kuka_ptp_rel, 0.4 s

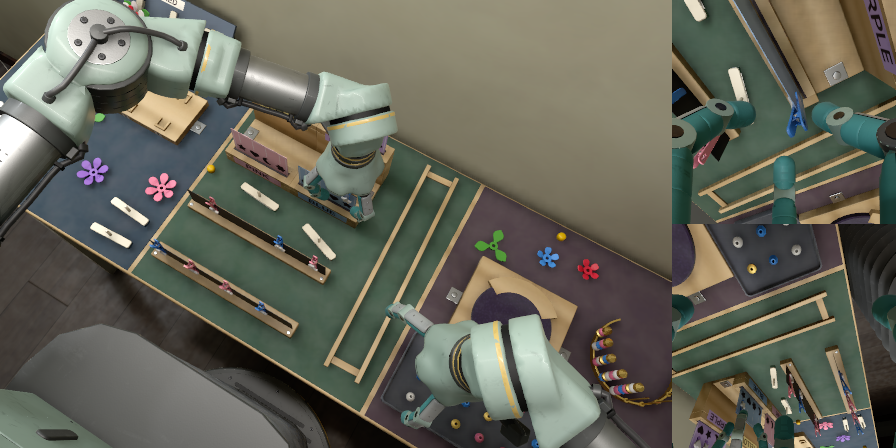R joints 78 59 -75 136 -126 106 94, 365 -219 199, 6 17 -98, -62 78 9, 135, tips 0 -76 146, 65 37 147, -65 38 146. L joints 94 6 -112 76 -106 85 44, 542 4 119, 0 3 -100, 100 2 0, 47, tips 0 31 146, 28 -16 147, -27 -15 147. Torso joints 413. Base. Camera 224 -139 897, 32 16 -93, 51 -86 3

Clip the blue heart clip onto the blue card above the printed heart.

R: GRIP(135.4)
L: PTP_REL {A1 1.04, A2 0.26, A3 0.29, A4 0.90, A5 0.35, A6 0.71, A7 0.10}
L: GRIP(47.0)
